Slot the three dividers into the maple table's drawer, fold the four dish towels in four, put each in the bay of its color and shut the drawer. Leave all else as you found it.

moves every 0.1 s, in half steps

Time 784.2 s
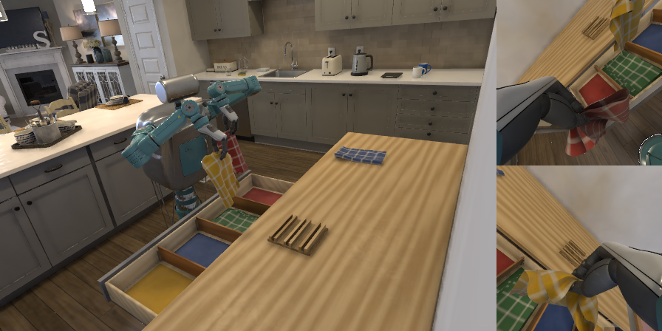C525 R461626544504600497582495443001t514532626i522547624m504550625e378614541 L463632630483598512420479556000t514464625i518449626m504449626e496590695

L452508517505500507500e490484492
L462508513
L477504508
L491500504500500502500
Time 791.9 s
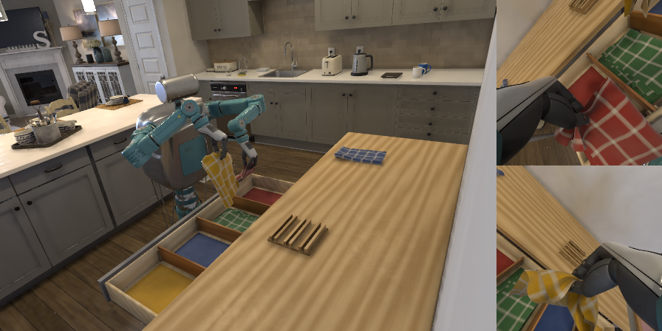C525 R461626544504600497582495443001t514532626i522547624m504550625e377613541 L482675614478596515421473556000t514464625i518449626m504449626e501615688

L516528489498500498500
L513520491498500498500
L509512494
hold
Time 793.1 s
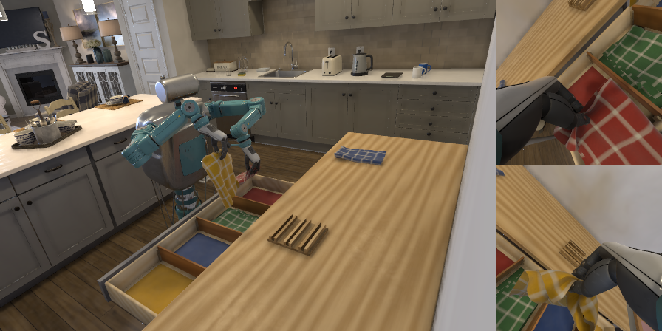C525 R461626544504600497582495443001t514532626i522547624m504550625e377613541 L485681611479597514421475556000t514464625i518449626m504449626e501618687

hold
hold
L504504499
L506508497
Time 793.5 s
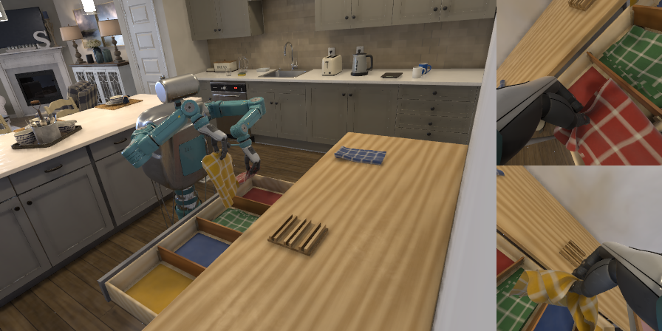C525 R461626544504600497582495443001t514532626i522547624m504550625e377613541 L485681611480597514421475556000t514464625i518449626m504449626e501618687

L509518494
L513524491
L516528489e499510492
L516528489
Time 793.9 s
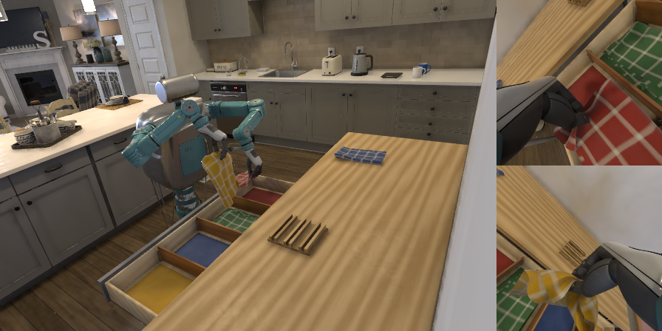C525 R461626544504600497582495443001t514532626i522547624m504550625e378614541 L488686610479597514421475556000t514464625i518449626m504449626e501620686

L516530489
L516530489
L518530488
L518530488
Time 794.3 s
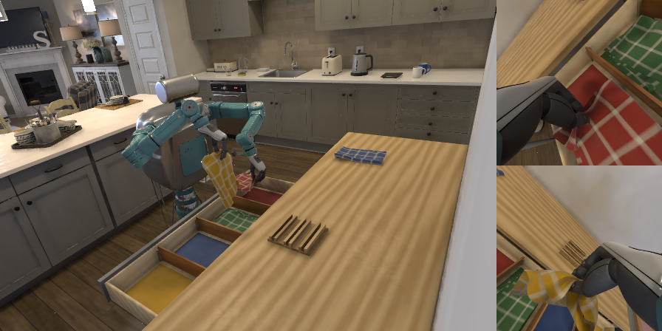C525 R461626544504600497582495443001t514532626i522547624m504550625e378614541 L491692608479597514421475556000t514464625i518449626m504449627e500624684

L516530489500500498500
L516530489
L518528488498500498500
L520528488498500498500
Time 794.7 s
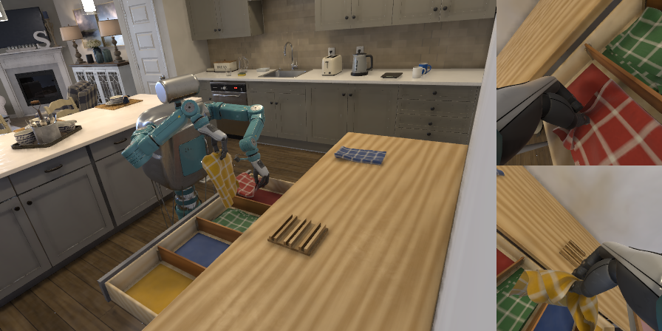C525 R461626544504600497582495443001t514532626i522547624m504550625e378614541 L495698605480597514421475556000t514464625i518449626m504449627e499628682

L522526486
L520524486499500496500
L521522484497500496500
L522522486497500496500e491508487
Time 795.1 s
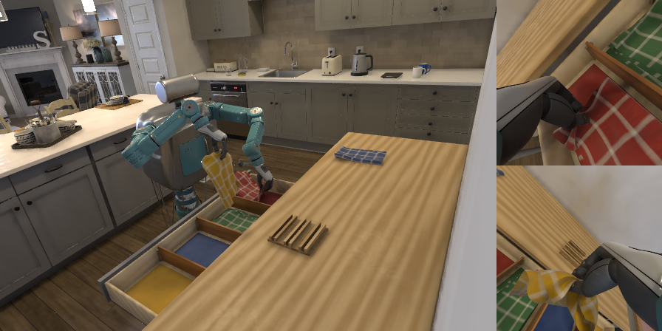C525 R461626544504600497582495443001t514532626i522547624m504550625e378614541 L500704601482597513420478556000t514464625i518449626m504449627e498632680

L522522486497500496500
L523520483497500496500
L525520483497500496500
L525518483495500495500
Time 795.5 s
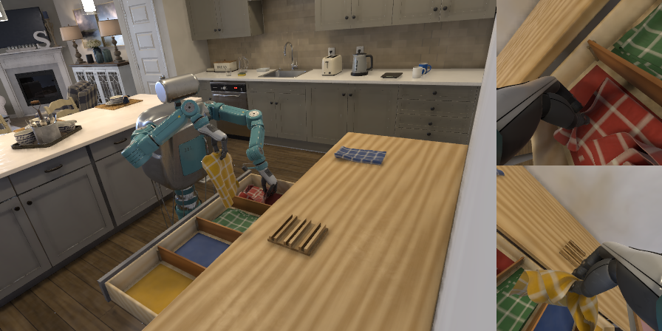C525 R461626544504600497582495443001t514532626i522547624m504550625e377613541 L505709598484598512420480557000t514464625i518449626m504449627e496634677

L525516483495500495500
L525514481495500495500
L527512481497500493500
L527512483497500493500
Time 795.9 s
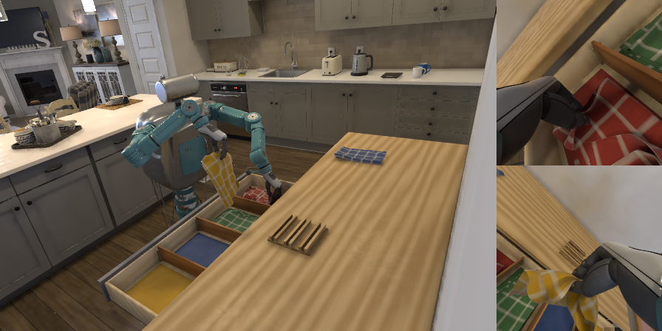C525 R461626544504600497582495443001t514532626i522547624m504550625e377613541 L510711594487599509419484557000t514464625i518449626m504449627e494637674

L525510483495500495500
L523510483495500495500
L518508486
L513506491499500496500
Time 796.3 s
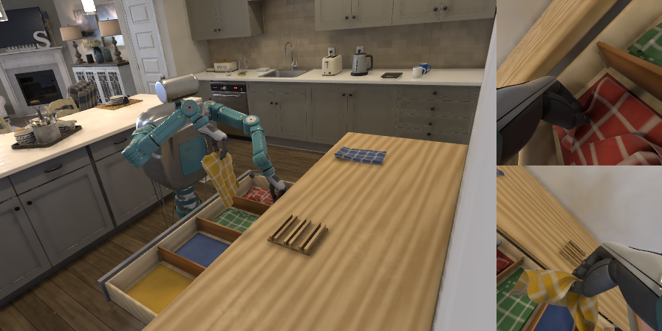C525 R461626544504600497582495443001t514532626i522547624m504550625e377613541 L515714590491599506419489558000t514464625i518449626m504449627e491640671

L507502497
hold
hold
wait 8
L500492500
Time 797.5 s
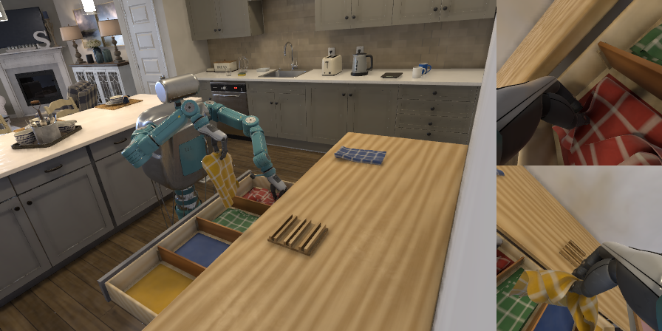C525 R461626544504600497582495443001t514532626i522547624m504550625e377613541 L516714590492600506419490557000t514464625i518449626m504449627e490640670

L498482500
L498466500498500498500e514474510
L496454503e517466513
L497446505497500496500e517464515
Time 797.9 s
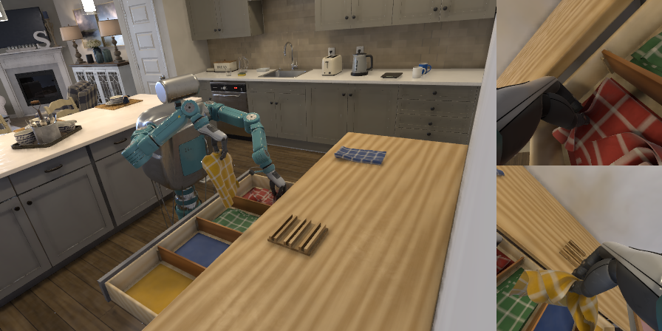C525 R461626543504600497582495443001t514532626i522547624m504550625e378614541 L516708590493600505419492558000t514464625i518449626m504449627e493635672

L494442503
L494442503500500498500
L494442503500500498500
L493442505497500496500
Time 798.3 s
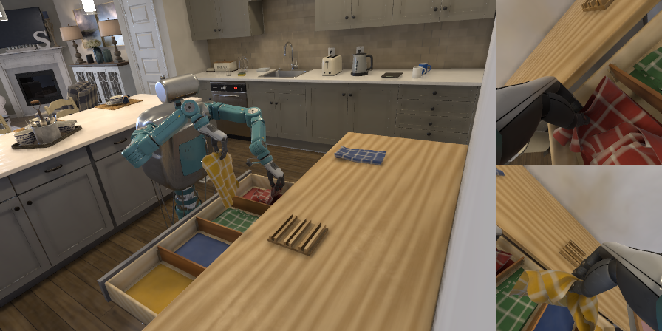C525 R461626544504600497582495443001t514532626i522547624m504550625e377613541 L515697591495600504419494558000t514464625i518449626m504449627e496628675

L489442508
L487442509500500498500
L487444509500500498500e507462513
L485444509498500498500e507462513
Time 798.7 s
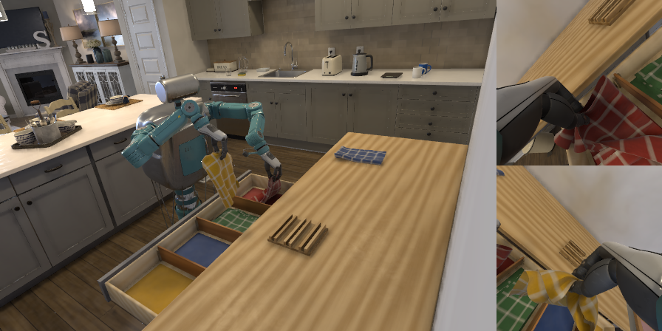C525 R461626544504600497582495443001t514532626i522547624m504550625e377613541 L512683592498600502418497558000t514464625i518449626m504449627e498621678

L486444511498500498500e507468515
L484444511e505468513
L484446511500500498500
L482446512
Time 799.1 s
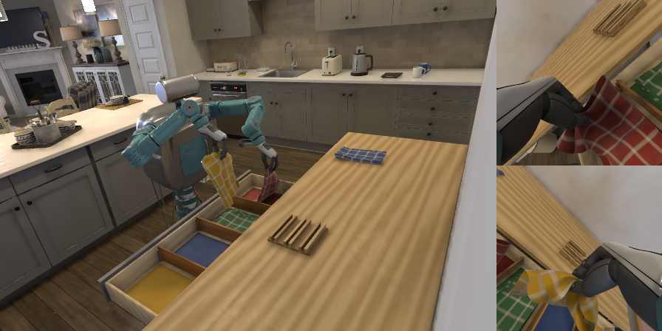C525 R462626544504600497582495443001t514532626i522547624m504550625e378614541 L509671595499600500418499558000t514464625i518449626m504449626e499614682

L480448514
L477450517
L475454517502500502500
L471454518503500504500
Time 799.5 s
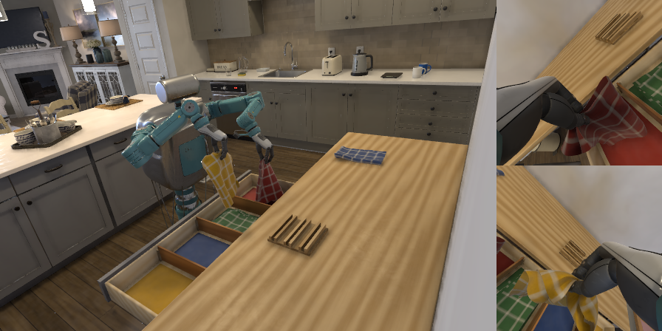C525 R462626544504600497582495443001t514532626i522547624m504550625e378614541 L505662598499600500418499558000t514464625i518449626m504449626e499609685

L469456520503500506500e496466509
L468456522503500506500e496468511
L470456522503500506500e496470513
L470456522503500506500e496474509
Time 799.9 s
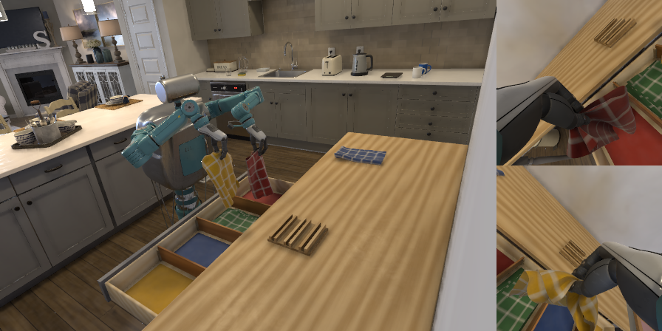C525 R461626544504600497582495443001t514532626i522547624m504550625e378614541 L498651603496600502419495558000t514464625i518449626m504449626e499602687

L470456522505500505500
L470456522
L471462520503500504500
L480472514503500504500
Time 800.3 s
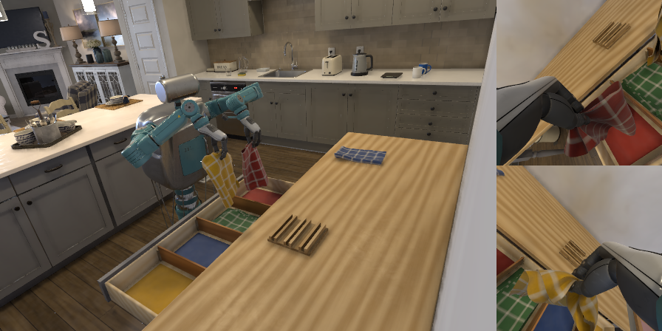C525 R461626544504600497582495443001t514532626i522547624m504550625e377613541 L491642608493600504419492558000t514464625i518449626m504449626e498597690

L487482509
L493490503
hold
hold
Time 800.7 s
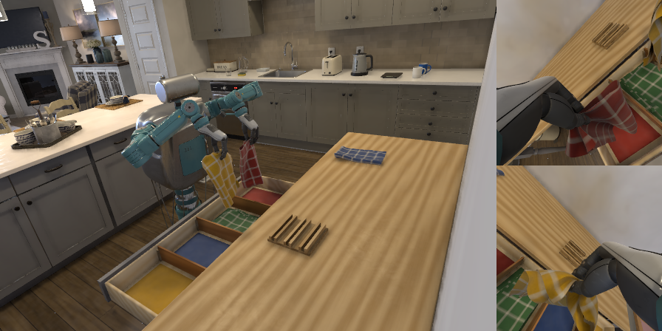C525 R461626544504600497582495443001t514532626i522547624m504550625e377613541 L489640609492600505419490558000t514464625i518449626m504449626e497596690

hold
hold
hold
hold
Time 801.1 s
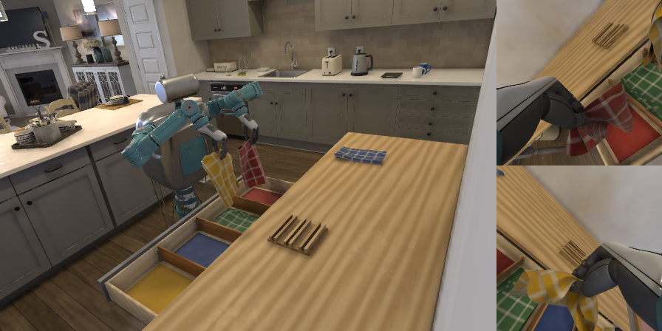C525 R461626544504600497582495443001t514532626i522547624m504550625e377613541 L489640609492600506419490558000t514464625i518449626m504449626e497596690

hold
hold
hold
hold
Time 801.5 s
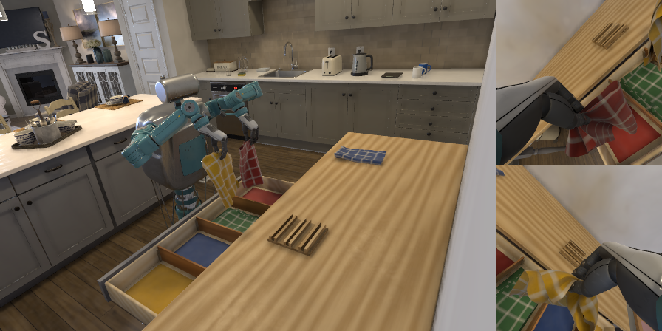C525 R461626544504600497582495443001t514532626i522547624m504550625e377613541 L489640609492600506419490558000t514464625i518449626m504449626e497596690

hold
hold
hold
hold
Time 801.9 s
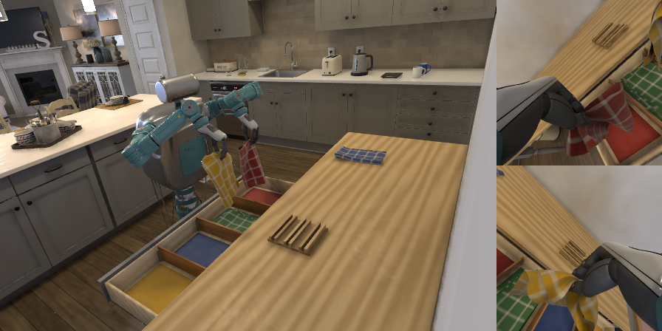C525 R461626544504600497582495443001t514532626i522547624m504550625e377613541 L489640609492600506419490558000t514464625i518449626m504449626e497596690

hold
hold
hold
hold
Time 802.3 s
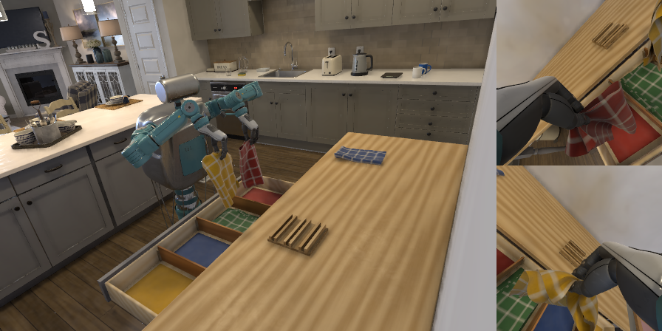C525 R461626544504600497582495443001t514532626i522547624m504550625e377613541 L489640609492600506419490558000t514464625i518449626m504449626e497596690

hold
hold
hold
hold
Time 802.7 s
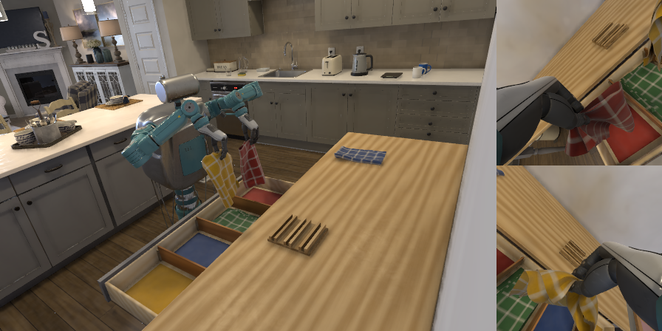C525 R461626544504600497582495443001t514532626i522547624m504550625e377613541 L489640609492600506419490558000t514464625i518449626m504449626e497596690

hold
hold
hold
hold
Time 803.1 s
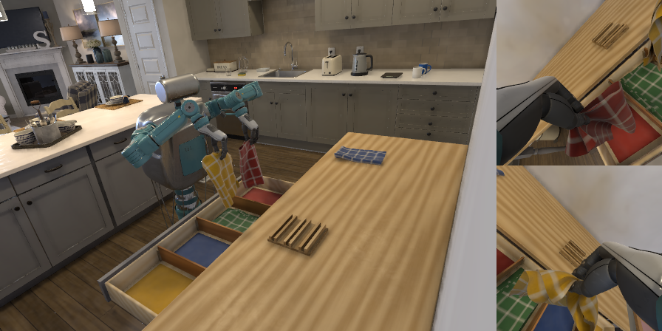C525 R461626544504600497582495443001t514532626i522547624m504550625e377613541 L489640609492600506419490558000t514464625i518449626m504449626e497596690

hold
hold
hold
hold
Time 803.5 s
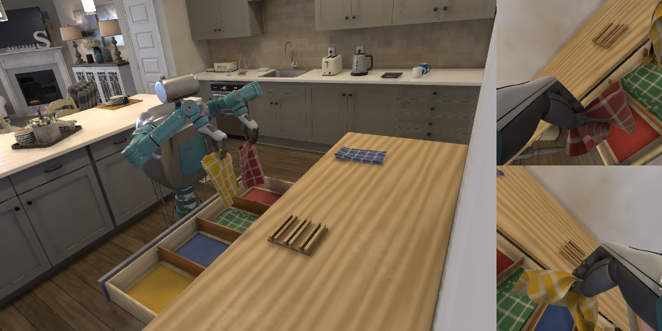C525 R461626544504600497582495443001t514532626i522547624m504550625e377613541 L489640609492600506419490558000t514464625i518449626m504449626e497596690

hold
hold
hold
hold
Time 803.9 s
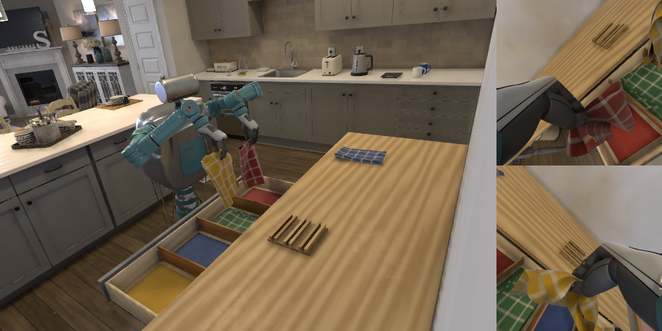C525 R461626544504600497582495443001t514532626i522547624m504550625e377613541 L489640609492600506419490558000t514464625i518449626m504449626e497596690

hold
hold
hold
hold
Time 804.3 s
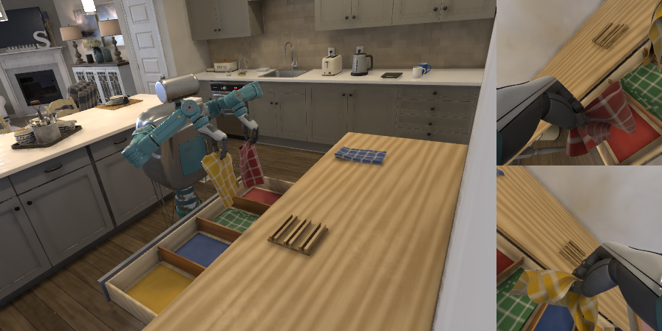C525 R461626544504600497582495443001t514532626i522547624m504550625e377613541 L489640609492600506419490558000t514464625i518449626m504449626e497596690

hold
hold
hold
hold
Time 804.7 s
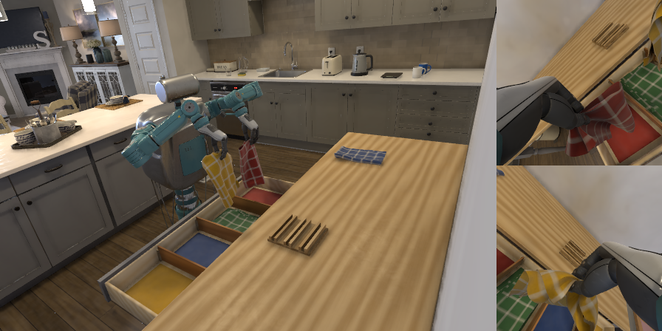C525 R461626544504600497582495443001t514532626i522547624m504550625e377613541 L489640609492600506419490558000t514464625i518449626m504449626e497596690

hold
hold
L495498505500500502500
L486494511
L473488517503500504500
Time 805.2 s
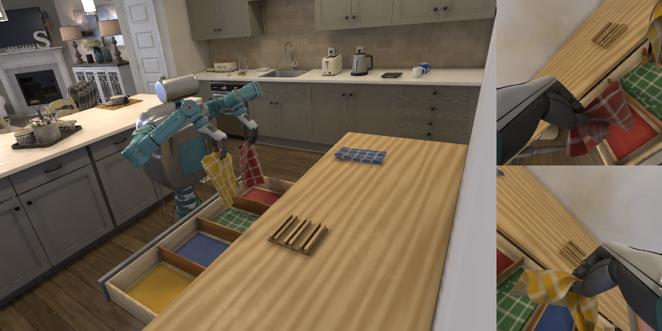C525 R462626544504600497582495443001t514532626i522547624m504550625e377613541 L488639610491599506419490558000t514464625i518449626m504449626e498596690

L462484526505500505500
L457482531505500505500
L455482531505500505500
L453482531503500507500e494480511
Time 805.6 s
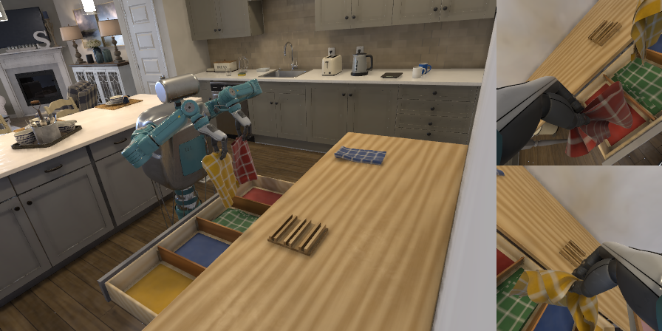C525 R461626544504600497582495443001t514532626i522547624m504550625e377613541 L479636616488599509419485557000t514464625i518449626m504449626e497593692

L453484531505500507500
L455488531505500507500
L455492531505500507500
L455498533503500506500
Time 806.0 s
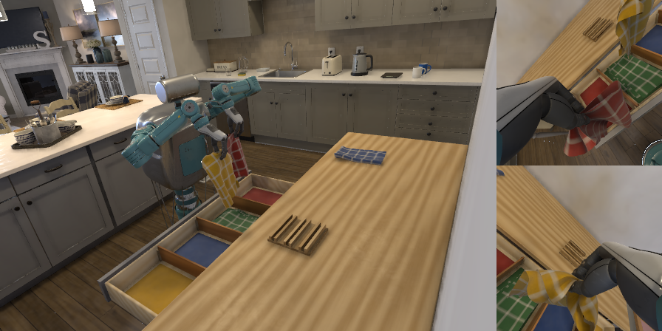C525 R461626544504600497582495443001t514532626i522547624m504550625e378614541 L469633623483598512420479557000t514464625i518449626m504449626e496590694

L455504531503500506500
L457506531505500505500
L457508529505500505500
L462512526503500506500
